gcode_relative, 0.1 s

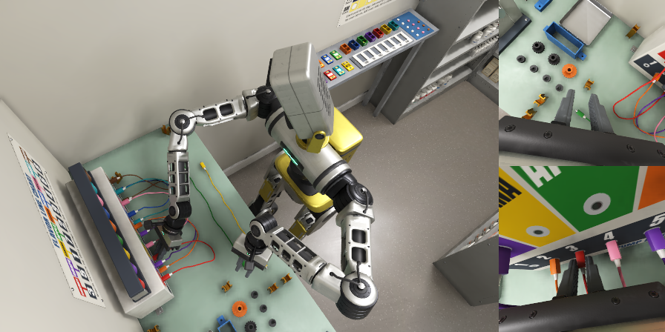R 611 -51 62, 63 20 -75, 0 -96 -26, 14. L 410 184 199, 41 19 -89, 42 -91 0, 25. Base. Camera 562 346 1277, -31 -37 -88, -83 56 5

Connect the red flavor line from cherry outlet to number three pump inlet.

T1 G91 G1 X-2.0 Y0.5 Z-0.9 A0.0 B0.0 C0.0 S0.0
